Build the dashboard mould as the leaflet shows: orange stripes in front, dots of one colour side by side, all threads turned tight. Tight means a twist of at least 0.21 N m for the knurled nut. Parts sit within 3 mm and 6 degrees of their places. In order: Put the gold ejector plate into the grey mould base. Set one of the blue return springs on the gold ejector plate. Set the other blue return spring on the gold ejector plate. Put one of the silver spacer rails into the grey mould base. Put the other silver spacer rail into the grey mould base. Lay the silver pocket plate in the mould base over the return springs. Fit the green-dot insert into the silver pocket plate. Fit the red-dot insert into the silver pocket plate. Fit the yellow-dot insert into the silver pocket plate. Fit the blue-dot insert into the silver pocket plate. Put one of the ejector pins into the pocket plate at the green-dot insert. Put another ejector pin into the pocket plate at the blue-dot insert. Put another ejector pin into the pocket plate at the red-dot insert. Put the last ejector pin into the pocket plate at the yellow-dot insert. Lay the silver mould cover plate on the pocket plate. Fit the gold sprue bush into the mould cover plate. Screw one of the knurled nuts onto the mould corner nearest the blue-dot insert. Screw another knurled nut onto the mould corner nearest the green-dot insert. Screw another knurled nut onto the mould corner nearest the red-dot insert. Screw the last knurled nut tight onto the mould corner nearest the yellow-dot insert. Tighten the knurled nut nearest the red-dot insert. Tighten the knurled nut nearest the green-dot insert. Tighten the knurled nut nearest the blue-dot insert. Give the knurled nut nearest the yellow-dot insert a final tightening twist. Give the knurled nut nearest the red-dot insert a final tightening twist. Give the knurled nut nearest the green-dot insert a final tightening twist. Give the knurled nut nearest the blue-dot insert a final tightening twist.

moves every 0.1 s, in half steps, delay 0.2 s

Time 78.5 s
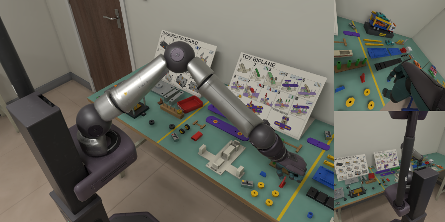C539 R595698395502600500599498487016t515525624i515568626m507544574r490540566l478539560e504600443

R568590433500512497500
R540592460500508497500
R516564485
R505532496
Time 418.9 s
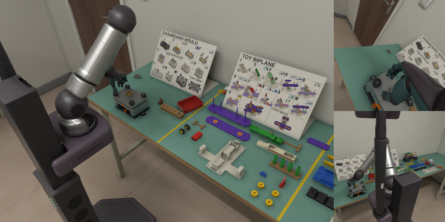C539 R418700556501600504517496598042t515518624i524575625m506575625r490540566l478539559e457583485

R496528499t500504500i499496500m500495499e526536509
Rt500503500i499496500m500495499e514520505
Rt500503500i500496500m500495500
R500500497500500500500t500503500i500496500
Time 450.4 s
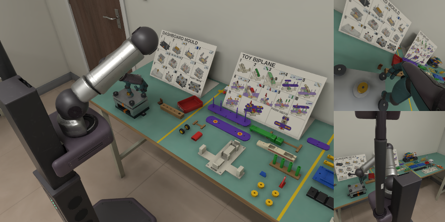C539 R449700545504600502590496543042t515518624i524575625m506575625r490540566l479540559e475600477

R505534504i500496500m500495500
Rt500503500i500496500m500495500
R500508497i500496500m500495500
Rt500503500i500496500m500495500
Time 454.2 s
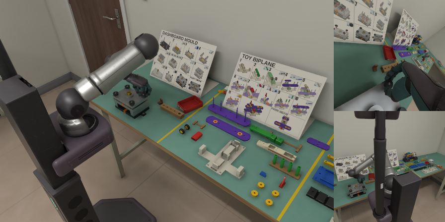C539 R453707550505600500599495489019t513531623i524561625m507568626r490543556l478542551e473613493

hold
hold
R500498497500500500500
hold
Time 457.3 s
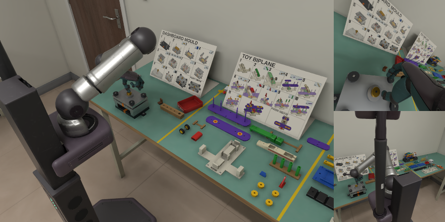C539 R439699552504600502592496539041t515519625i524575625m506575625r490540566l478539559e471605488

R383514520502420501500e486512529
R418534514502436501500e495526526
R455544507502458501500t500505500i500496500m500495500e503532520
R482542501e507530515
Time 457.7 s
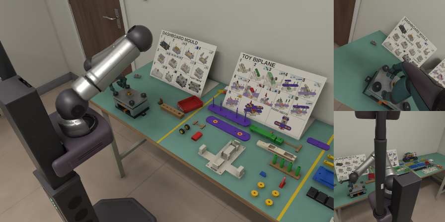C539 R418700557503600503562495578041t515519625i524575625m506575625r490540566l478539559e468605494

R494528498t500505500i500496500m500495500e506524509
Rt500505500i500496500m500495500
R500504497500500500500t500505500i500496500m500495500
Rt500505500i500496500m500495500
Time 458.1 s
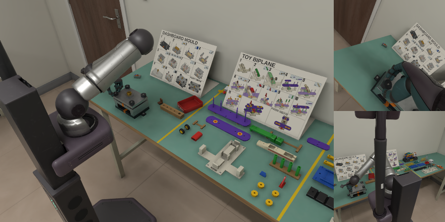C539 R414707557502600504551495586031t515524625i524571625m506570625r490540566l478539559e468609497

Rt499500500i500496501m500498500
Ri500496500m500500499
Ri500495500
Ri500494500
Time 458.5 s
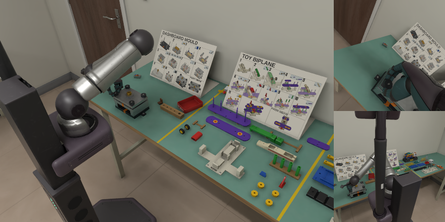C539 R414707557502600504551495586026t515526625i524566626m506567626r490540566l478539559e468610497

Rt500506499i500498500m500498500
Rt501515496i499495498m500494498r500501498l500500499
Rt502522493i498492496m499491497r500500497l501500497
Rt502523492i498489496m499490496r500500497
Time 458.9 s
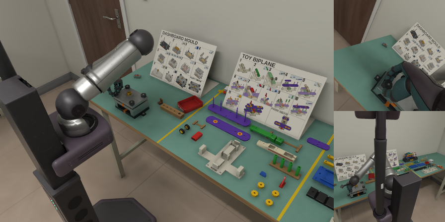C539 R414707557502600504551495586024t515526625i524563626m506567625r490540566l478539559e468610497

R502498497500502500500t501523492i498488496m499489496r500500497l501501497
R502498497500514500500m500489496r500500497
R502498497500528500500t501525492i498487496m500488496r500500497l500500498
R502498497500540500500r500500497l500500498
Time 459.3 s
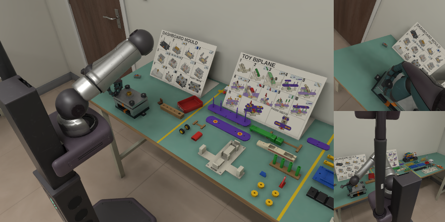C539 R414707557502600504551496586021t516529624i524563625m506566625r490540562l479540556e468610497

R502498497500544500500l500500498
R502498497500546500500t503525491r500501497l500501498
R504498495500544500500e479520532
R504498495500532500500
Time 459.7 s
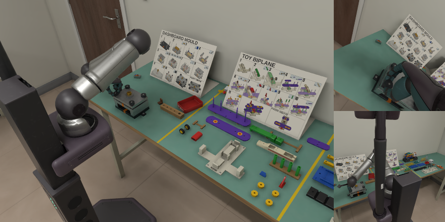C539 R414707558503600503570496571020t512529624i524561625m506566625r490540558l479540553e464612503

Rt507525491i498490496m499487494r500501499l500501499
hold
hold
R505498494498516499500t507524491r499502499
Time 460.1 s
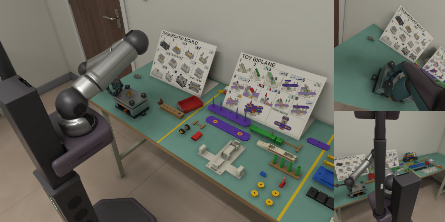C539 R414707558503600503579496562019t512530624i524561625m506566625r490541557l478541552e462614506

R505498494498532499500
R504498495498544499500
R502498494501548498500
R503498492501550498500
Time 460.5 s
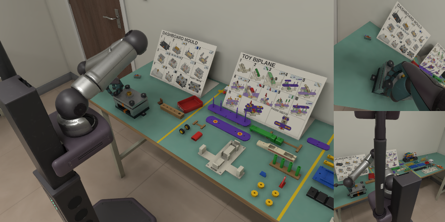C539 R414707558503600502584496554019t513530624i524561625m506566625r490543556l478542551e461614507

R503498492498548499500e481524526
R503498492498536499500t507523492
hold
hold
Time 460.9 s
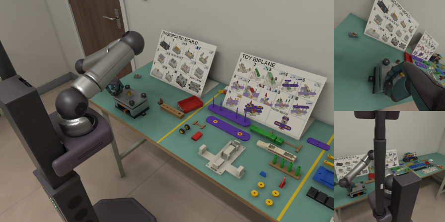C539 R414707558504600502596496528019t513530624i524561625m506567625r490543556l478542551e457618512

hold
Rt509524492m499485494
hold
R502498491500508500500
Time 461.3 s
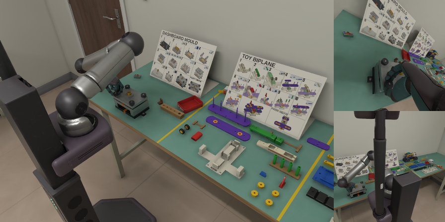C539 R414707558504600502597495525019t513530624i524561625m506567625r490543556l478542551e457618513

R502498491500518500500
R502498491500528500500
R502498491498534499500e477492515
R502498491498536499500e474488515
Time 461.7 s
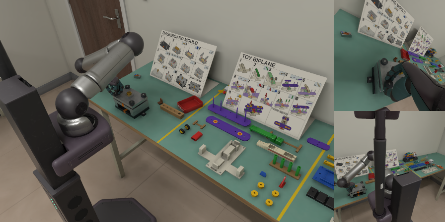C539 R414707558504600502598495521019t514530624i524561625m506567625r490543556l478542551e456619513

R502498491498536499500e472482514
R502498491499532502500e477486511
Rt509524492
hold
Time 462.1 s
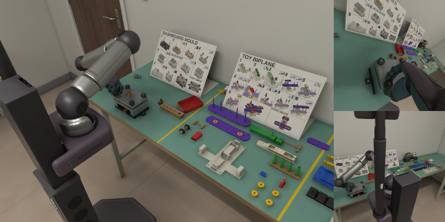C539 R414707558505600501600495502019t513530624i524560624m506567625r490543556l478542551e453617515

hold
R500498490498504499500t510524491m499484493
hold
hold
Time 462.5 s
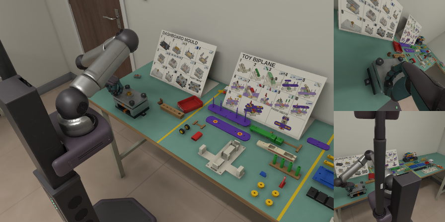C539 R414707558504600501600496496019t513530624i524560624m506567625r490543556l478542551e451616516

R500498497500500500500
hold
Rt511524491
hold
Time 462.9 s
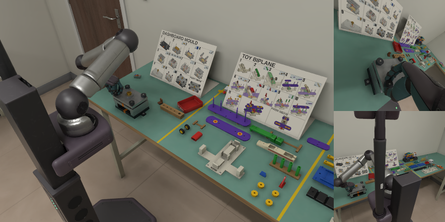C539 R414707558504600500600496497019t513530624i524560624m506567625r490543556l478542551e451616516

R500498497500500500500
hold
hold
Rt500516494m499483492
Rt492514495i499492498m500488496
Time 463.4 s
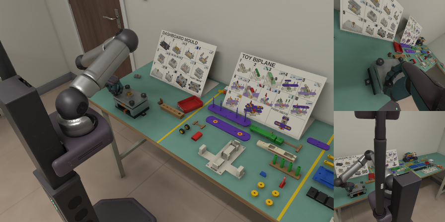C539 R414707559504600501600496498013t522535623i523559624m506566625r490543556l478542551e451616516

Rm500489496
hold
Rt493506497i499494498m500487496
Rt493505497
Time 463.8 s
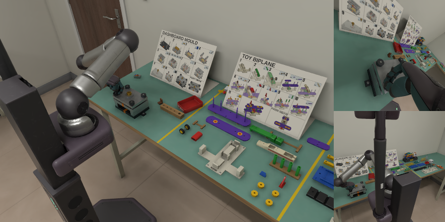C539 R415707559505600501600495497000t526548618i523555624m506564624r490543556l478542551e451616516

R494498488499496502500t492496500i499501500m500493497r500499502l500499501
R493496485499490502500t490479504i500514502m500503499r500499504l501497503
R493496482499486502500t490468505i501522503m500510500r501497507l501498507
R493496485499484502500t488466506m500511500r500498507
R495502486497484500500t486467505r500499505l500500504
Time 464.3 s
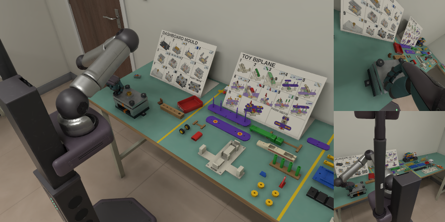C539 R415707559505600501600495500005t526545617i523563625m506566625r490542559l478540553e451615516

R499500494500486500500t491483501i500502499m500503500
Rt499499501i500499499r500500502l500500501
Rt502506501
hold
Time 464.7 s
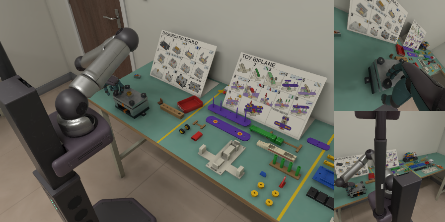C539 R414707557504600500600496509051t512511623i524577626m506575625r490540565l478539559e451614515

Rt501504500
Rt501502500i500499500
Rt501502500
R504484501500490500500
R508460506500476500500
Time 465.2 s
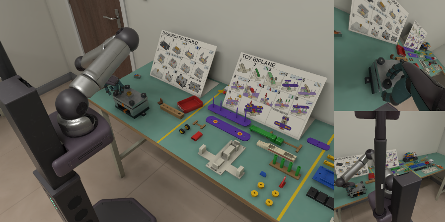C539 R414707557504600501599496510043t515518624i524576626m506575625r490540566l478539559e452614514

R523446522500452500500
R545456543500428500500
R562476561501410498500e566470424
R571496569503402500500
